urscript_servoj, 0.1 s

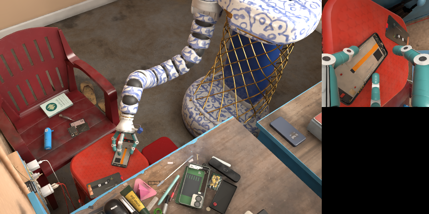R joints -29 13 22 26 54 -30 58, 853 123 494, 54 51 -67, 84 -40 37, 76, tips 0 -45 147, 40 23 147, -40 24 147. Torso joints 36. Camera 1216 909 1836, -38 -52 -77, -82 58 2
servoj([-0.4976, 0.2246, 0.3822, 0.4457, 0.9458, -0.5177, 1.0159])
rq_move(120)
set_thumb([0.000, -0.045, 0.147])
set_index([0.040, 0.023, 0.147])
set_middle([-0.040, 0.024, 0.147])
set_torso([0.036])

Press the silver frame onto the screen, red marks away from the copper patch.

servoj([-0.5002, 0.2234, 0.3821, 0.4445, 0.9436, -0.5157, 1.0131])
rq_move(153)
set_thumb([0.000, -0.041, 0.146])
set_index([0.034, 0.020, 0.146])
set_middle([-0.034, 0.020, 0.146])
